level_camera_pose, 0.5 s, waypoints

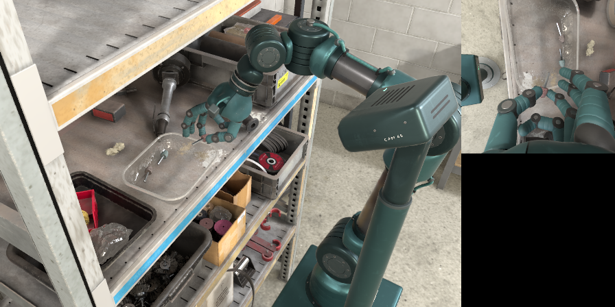R -49 616 787, -47 88 -3, -78 -40 48, 16, tips 0 -2 141, 35 43 147, 12 43 147, -12 22 149, -35 -22 97. Camera 688, 0 65 76, 100 0 0
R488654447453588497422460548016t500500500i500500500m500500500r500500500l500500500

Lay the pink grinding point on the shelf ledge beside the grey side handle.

R500657454455589511441461571001t500503499i500501500m500501500r500492498l500500501
